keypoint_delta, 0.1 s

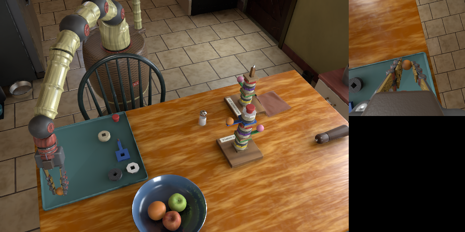R -436 1056 593, 6 94 -33, -99 0 -17, 29. Base. Camera 1130, 1 73 68, 100 -1 0

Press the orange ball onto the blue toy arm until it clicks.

R523497540478500499536500505 B500500500
